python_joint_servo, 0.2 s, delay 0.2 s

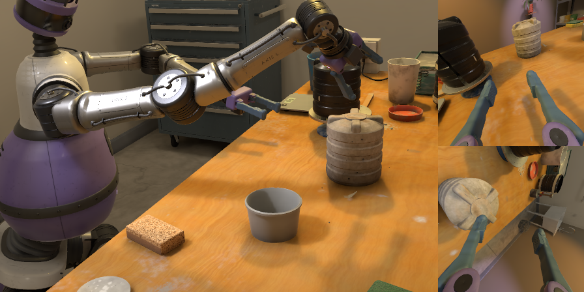R joints 101 41 -53 31 81 -80 68, 712 -508 252, 67 26 -69, 70 8 71, 85. L joints 88 6 -97 78 15 -16 -104, 613 -187 91, 55 -81 -20, -83 -56 0, 57. Torso joints 15. Camera 79 -1527 577, 25 89 -38, 95 -30 -6
right.servo_j([1.763, 0.719, -0.933, 0.549, 1.408, -1.401, 1.180])
right.gripper.move(0.085)
left.servo_j([1.529, 0.112, -1.692, 1.360, 0.268, -0.284, -1.808])
left.gripper.move(0.057)
torso.move(0.015)

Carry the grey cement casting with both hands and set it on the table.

right.servo_j([1.650, 0.836, -0.891, 0.548, 1.449, -1.357, 1.042])
left.servo_j([1.501, -0.053, -1.704, 1.183, 0.255, -0.232, -1.805])
left.gripper.move(0.054)
torso.move(0.013)
